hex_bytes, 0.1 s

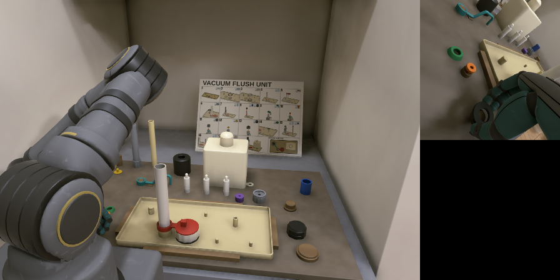R -286 498 592, 1 100 0, 86 0 51, 30, tips 13 17 105, 18 60 106, 3 59 106. Base. Camera 541, 0 40 92, 100 0 0

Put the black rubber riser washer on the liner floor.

7FF8007FA800800800CE6800800800800800800800800800800800800
